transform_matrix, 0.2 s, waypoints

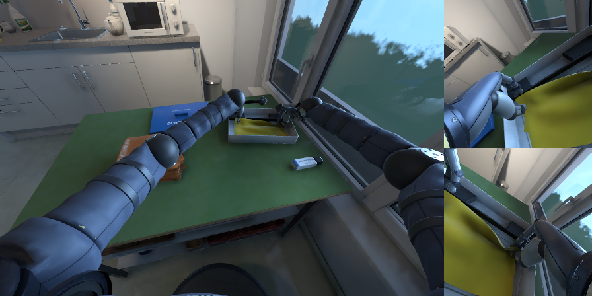R 789 -185 28, 19 9 -98, 97 13 20, 0, tips 16 31 123, 24 44 124, 6 42 123, -10 43 56, -22 42 51. L 779 21 40, 17 -6 -98, -98 -9 -17, 24, tips 15 -27 124, 24 -66 125, 6 -66 125, -10 -40 66, -21 -39 59. Base. Camera 130 11 501, 68 9 -72, 14 -99 0
right matrix: -0.147 0.971 0.187 0.789 0.987 0.132 0.088 -0.185 0.061 0.198 -0.978 0.028; gripper: 0.000; thumb: 0.016 0.031 0.123; index: 0.024 0.044 0.124; middle: 0.006 0.042 0.123; ring: -0.010 0.043 0.056; little: -0.022 0.042 0.051
left matrix: 0.083 -0.982 0.171 0.779 -0.994 -0.093 -0.055 0.021 0.070 -0.166 -0.984 0.040; gripper: 0.024; thumb: 0.015 -0.027 0.124; index: 0.024 -0.066 0.125; middle: 0.006 -0.066 0.125; ring: -0.010 -0.040 0.066; little: -0.021 -0.039 0.059
base: 0.000 0.000 0.000

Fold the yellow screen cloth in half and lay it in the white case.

right matrix: -0.147 0.973 0.179 0.789 0.987 0.133 0.084 -0.185 0.058 0.189 -0.980 0.028; thumb: 0.019 0.062 0.110; index: 0.017 0.031 0.117; middle: 0.004 0.032 0.116; ring: -0.010 0.044 0.056; little: -0.021 0.041 0.051
left matrix: 0.087 -0.990 0.111 0.786 -0.993 -0.095 -0.064 0.020 0.074 -0.105 -0.992 0.041; gripper: 0.025; index: 0.023 -0.066 0.125
